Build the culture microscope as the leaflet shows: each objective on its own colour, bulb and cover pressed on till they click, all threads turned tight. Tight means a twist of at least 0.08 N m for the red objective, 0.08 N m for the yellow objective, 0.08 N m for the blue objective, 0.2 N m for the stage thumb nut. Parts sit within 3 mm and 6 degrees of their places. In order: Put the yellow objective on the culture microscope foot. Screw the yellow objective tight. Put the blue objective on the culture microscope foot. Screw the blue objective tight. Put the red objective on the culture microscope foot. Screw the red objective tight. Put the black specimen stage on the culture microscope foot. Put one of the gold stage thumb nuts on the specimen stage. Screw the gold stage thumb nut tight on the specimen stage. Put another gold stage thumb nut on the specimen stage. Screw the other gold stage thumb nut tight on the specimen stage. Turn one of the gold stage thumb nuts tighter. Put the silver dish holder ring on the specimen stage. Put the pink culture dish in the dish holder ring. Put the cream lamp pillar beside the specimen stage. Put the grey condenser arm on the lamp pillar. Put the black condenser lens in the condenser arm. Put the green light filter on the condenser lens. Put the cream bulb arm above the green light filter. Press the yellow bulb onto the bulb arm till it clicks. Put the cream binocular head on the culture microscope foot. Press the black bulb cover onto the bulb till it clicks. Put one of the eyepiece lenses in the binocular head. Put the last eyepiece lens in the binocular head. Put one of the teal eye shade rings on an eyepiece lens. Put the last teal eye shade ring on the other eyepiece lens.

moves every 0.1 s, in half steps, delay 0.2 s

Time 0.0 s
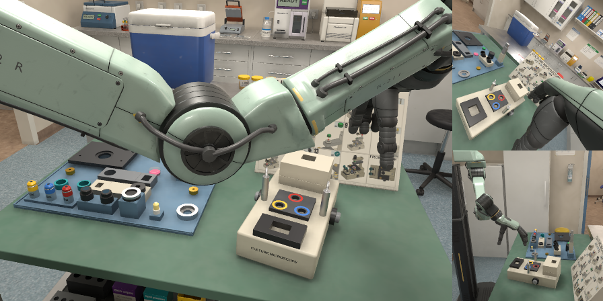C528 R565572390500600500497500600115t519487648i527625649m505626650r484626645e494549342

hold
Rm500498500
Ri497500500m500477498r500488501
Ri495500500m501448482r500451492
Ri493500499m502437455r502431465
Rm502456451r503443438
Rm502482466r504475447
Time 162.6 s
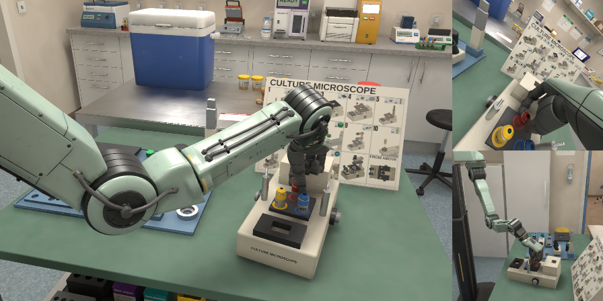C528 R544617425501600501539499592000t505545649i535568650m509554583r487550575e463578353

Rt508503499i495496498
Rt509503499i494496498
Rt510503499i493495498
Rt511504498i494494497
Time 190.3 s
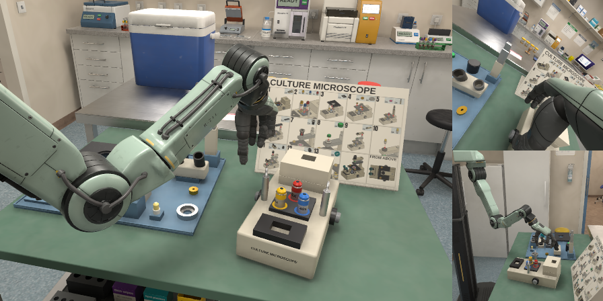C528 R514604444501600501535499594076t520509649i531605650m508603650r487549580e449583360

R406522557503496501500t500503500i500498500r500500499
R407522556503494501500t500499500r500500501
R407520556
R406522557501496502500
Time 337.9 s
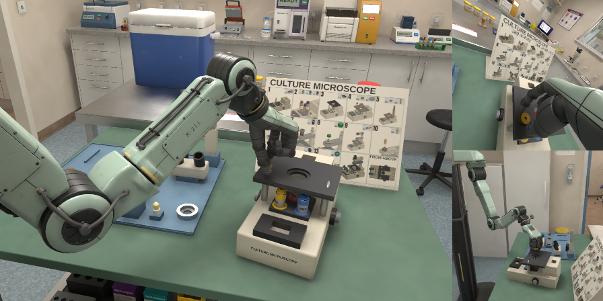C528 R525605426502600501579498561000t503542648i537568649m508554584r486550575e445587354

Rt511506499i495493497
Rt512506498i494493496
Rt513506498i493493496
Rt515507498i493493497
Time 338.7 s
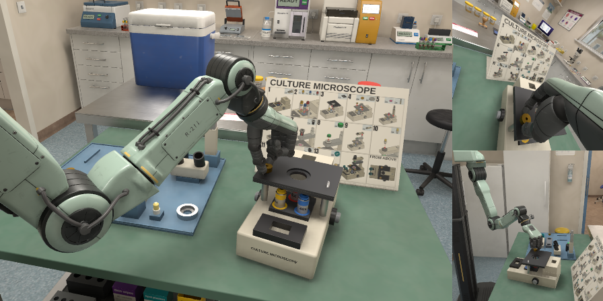C528 R525605426502600501579498561007t512537648i525572650m508554584r486550575e445587354

Rt506507498i499494498
Rt505498499i498503499
Rt505494500i498507500
hold
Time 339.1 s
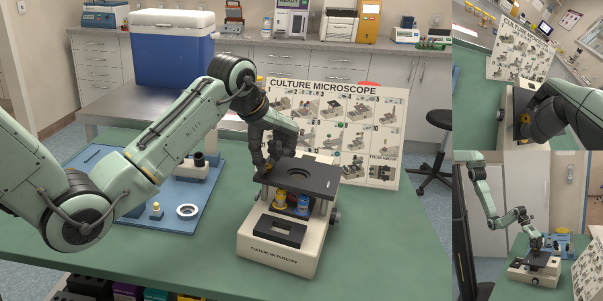C528 R525605426502600501579498561009t514536648i522574650m508554584r486550575e445587354

hold
Ri500501500
hold
hold
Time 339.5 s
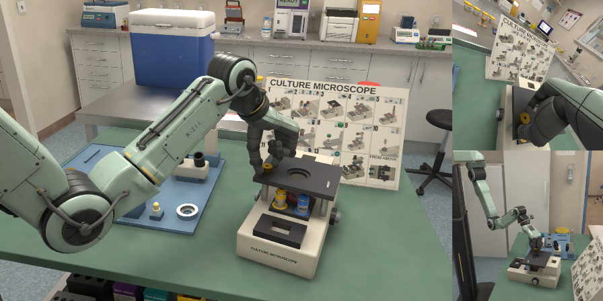C528 R525605426502600501580498561017t519531648i521580650m508554584r486550575e445587354

Rt500501500i499501500m500500502r500499502
Rt501501501m500500503r500499504
Rt501499500m500498505r500499504
Rt501502500i500496500
Rt500505500
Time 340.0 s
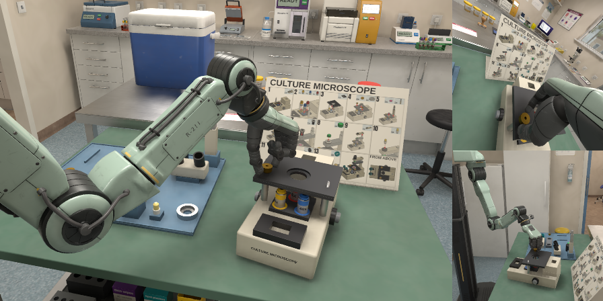C528 R525605426502600501580498561017t519531649i520581650m508554586r486549578e445587354

Rt500504500i500495500
Rt500504500i501495500
Rt500499500i500498500
Rt500504499i500496499m500501500r500500499
Rt501508498i501492498m500500497r500500497
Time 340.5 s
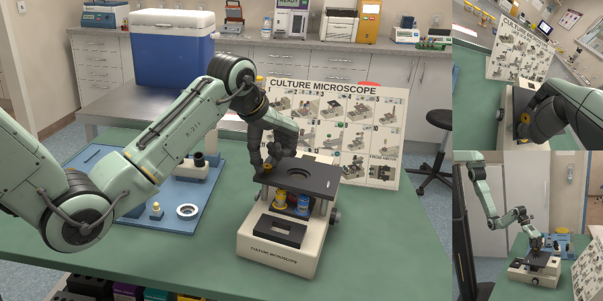C528 R525605426502600501580498561011t519534649i521576650m508552589r486549580e445587354

Rt501512497i502489497m500500496r500500496
Rm500500496r500500496
Rt501512498i502489497m500500496r500500497
Rm500500496r500500497
Rt501511497m500500496r500501497
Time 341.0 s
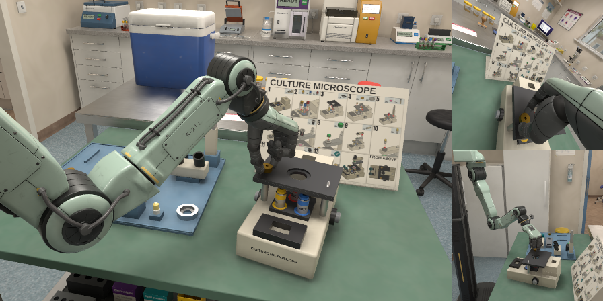C528 R525605426502600501580498561010t520535648i521575650m508552585r486549575e445587354

Rt501511497m500500496r500501497
Rm500500496r500501497
hold
Rm500501497r500501497
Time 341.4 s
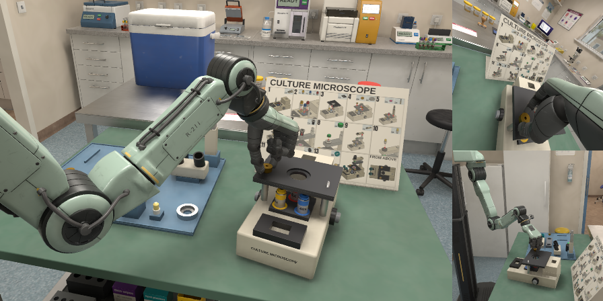C528 R525605426502600501580498561009t520535649i521575650m508553580r486550571e445587354

hold
hold
hold
hold
hold
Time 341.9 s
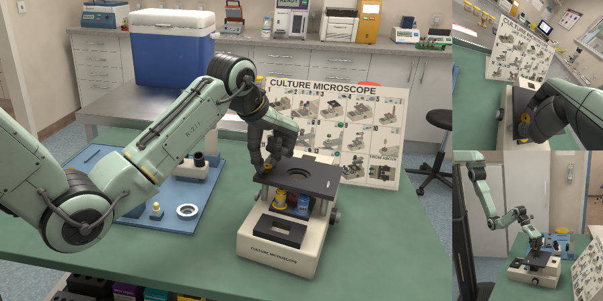C528 R525605426502600501580498561010t520535649i521575650m508554576r486551568e445587354

hold
Rt501510497i501490497m500500501r500500501
Rt500499500i500501500m500500502r500499502
Rt499495500i501505500m500500503r500499503
Rt495497500i505504500m500500503r500499503
Rt488501500i511499500m500500503
Rt485506500i515494500m500500503r500500502
Rt487509500i513492500r500500502
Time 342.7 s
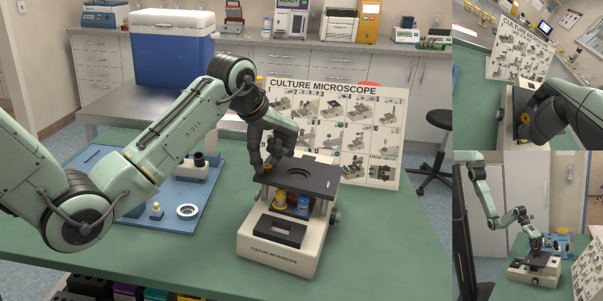C528 R525605426502600501580498561016t516532649i525579650m508553580r486549571e445587354

Rt495509500i505492499m500500502
Rt504511499i497490498r500500501
Rt510512499i493487497r500500501
Rt512507500i494491498m500500501
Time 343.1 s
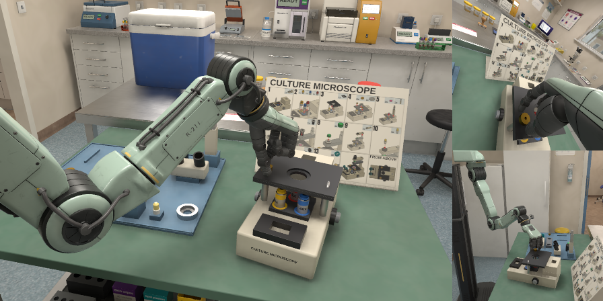C528 R525605426502600501580498561001t502541649i539570650m508553583r486549573e445587354

Rr500500501
Rt511506499i494493497
Rt513506498i494493496
Rt514506498i493494496
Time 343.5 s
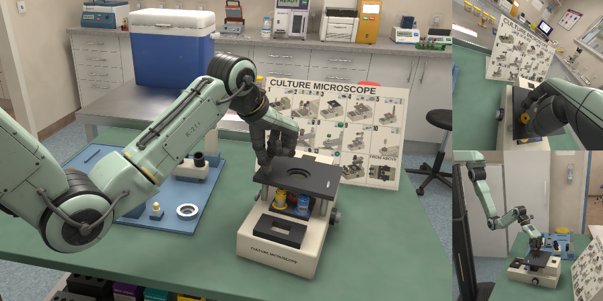C528 R525605426502600501579498561000t505543649i535567650m508553584r486549574e445587354

Rt516507498i493493497
Rt515510497i493493497m500500501
Rt513511497i493492497r500500501
Rt512512497
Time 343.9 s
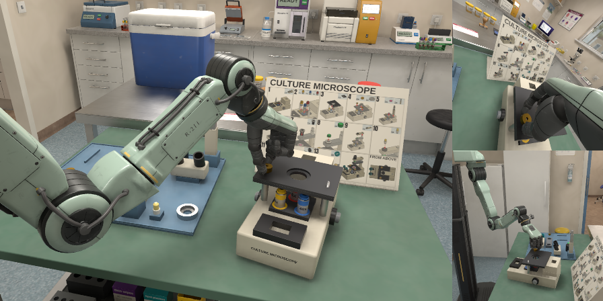C528 R525605427501600501579498561005t511538649i528571650m508553584r486549575e445588354

Rt507499500i496502500
Rt506496500i498505500
Rt506495500i499506500
Rt500497500i502503500
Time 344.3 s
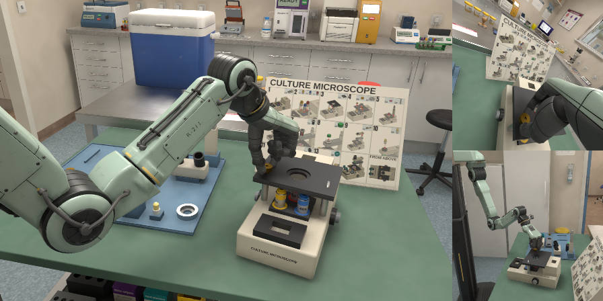C528 R526605426502600501579498561011t517535649i521576650m508553585r486549576e445587354

Rt491500500i509500500
Rt484505500i514495500
Rt483509500i515492500
Rt491509500i509492500
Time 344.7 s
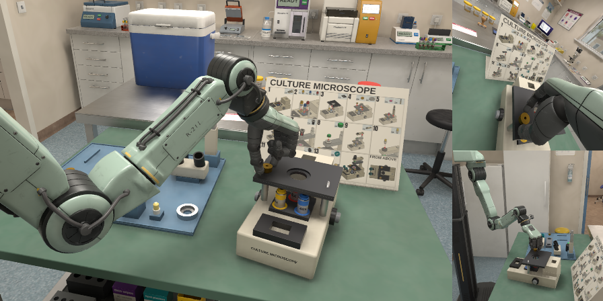C528 R526605426502600501580498561015t514532649i527579650m508553585r486549576e445587354

Rt501510499i501491498
Rt508512499i494488497
Rt510512499i493488497
Rt511507500i495492498
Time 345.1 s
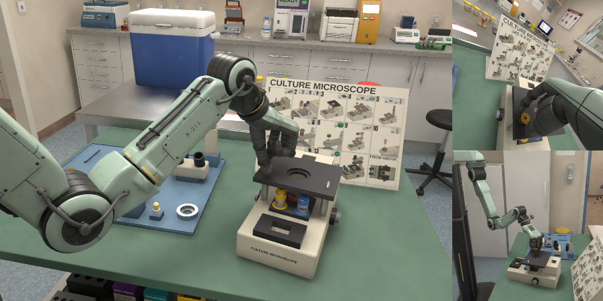C528 R525605426502600501580498561000t504543649i537568649m508553585r486549576e445587354

Rt511506499i495493497
Rt512506499i494494497
Rt513507498i493494496
Rt515507498i493493497
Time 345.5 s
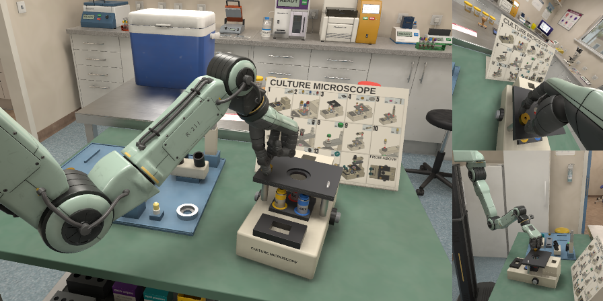C528 R525605426502600501579498561000t505542649i534568650m508553585r486549576e445587354

Rt517508497i493492496
Rt514510497i494491497
Rt513511497i495490497
Rt512512497
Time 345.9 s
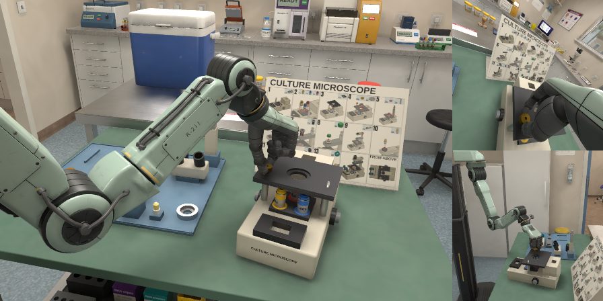C528 R525605426502600501579498561006t512538648i526572650m508553585r486549576e445587354

Rt508509497i499492497
Rt507501499i499500499
Rt507495500i499506500
Rt506495500
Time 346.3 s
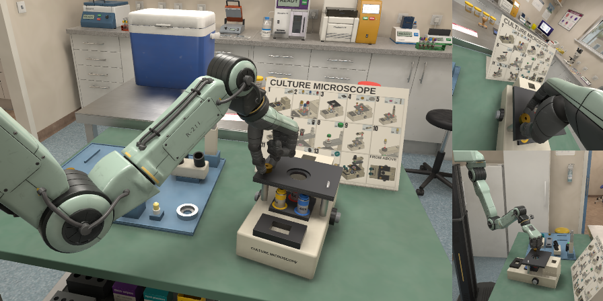C528 R525605426502600501579498561009t515536648i522574650m508553585r486549576e445587354

Rt502497500
Rt499498500
hold
Rt501500500
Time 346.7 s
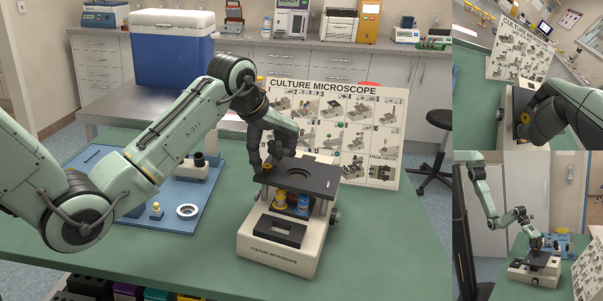C528 R525605426502600501579498561016t521531648i521580651m508553585r486549576e445587354

Rt500501500m500500502r500500501
Rt499501500i499501499m500499505r500499504
hold
Rt499501501i500495500
Rt499504500i500496500
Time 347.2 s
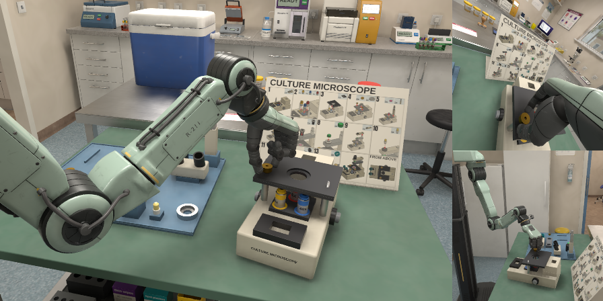C528 R525605426502600501580498561016t520531648i520580650m508553588r486549578e445587354

Ri501496500
Rt500505500i501495500
Rt500502500i500498500
Rt501506498i501494498m500500498r500500498
Rt501510497i501490497m500499496r500500496
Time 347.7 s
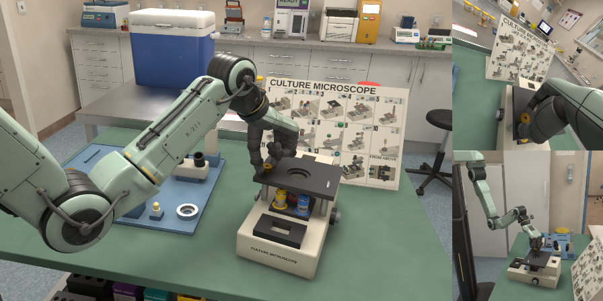C528 R525605426502600501580498561011t519534649i521576651m508552589r486548579e445587354

Rt501511497i501489497
Rm500500496r500500497
Ri502489497m500500496r500500497
Rm500500496r500500497
Rm500500496r500501497
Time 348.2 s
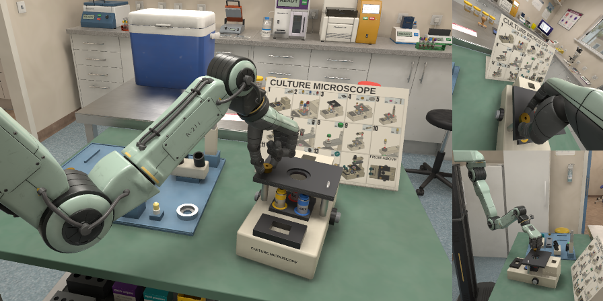C528 R525605426502600501580498561009t519535648i521575650m508552585r486549575e445587354

Rm500500496r500501497
hold
Rm500501497r500501497
hold
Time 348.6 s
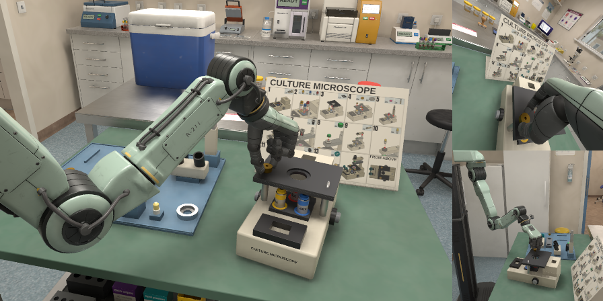C528 R525605426502600501580498561009t519535648i521575650m508552580r486549571e445587354

hold
Rm500501498r500502499
hold
hold
hold
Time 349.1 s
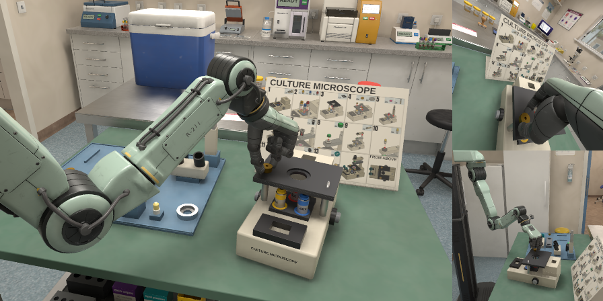C528 R525605426502600501580498561010t519535648i521575650m508554576r486552568e445587354

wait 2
Rt501508498i501492498m500500501r500500501
Rt500497500i500503500m500500502r500499502
Rt498495500i501505500m500500503r500499503
Rt493497500i506503500m500500503r500499503
Rt487502500i512498500m500500503
Rt485507500i515493500r500500502
